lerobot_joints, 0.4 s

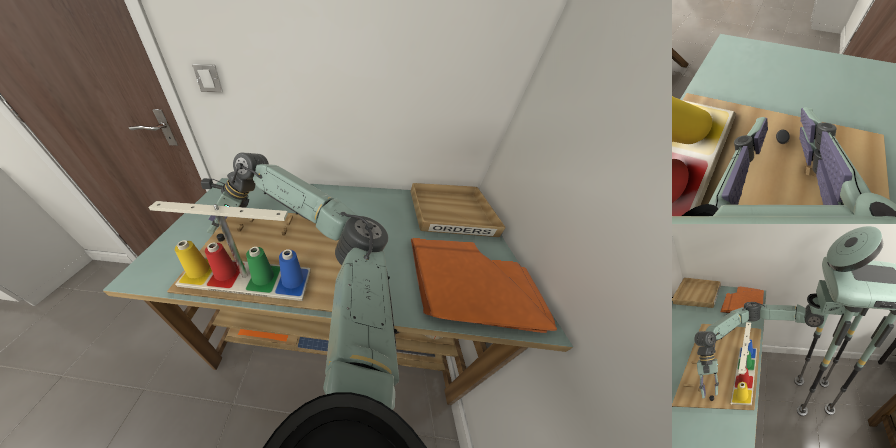R joints 8 85 -74 73 -75 71 -39, 752 436 857, -11 63 -77, 98 18 0, 42. Torso joints 572. Base. Camera 241 7 1311, 76 7 -64, 9 -100 0
{"j1.pos": 8.0, "j2.pos": 85.0, "j3.pos": -74.4, "j4.pos": 72.5, "j5.pos": -75.4, "j6.pos": 71.1, "j7.pos": -38.8, "grip.pos": 35, "t1.pos": 572.0, "forward.pos": 0.0, "left.pos": 0.0, "turn_left.pos": 0.0}

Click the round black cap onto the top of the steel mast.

{"j1.pos": 8.8, "j2.pos": 82.0, "j3.pos": -76.4, "j4.pos": 73.8, "j5.pos": -77.1, "j6.pos": 68.6, "j7.pos": -39.7, "grip.pos": 35, "t1.pos": 572.0, "forward.pos": -0.1, "left.pos": 0.0, "turn_left.pos": 0.0}
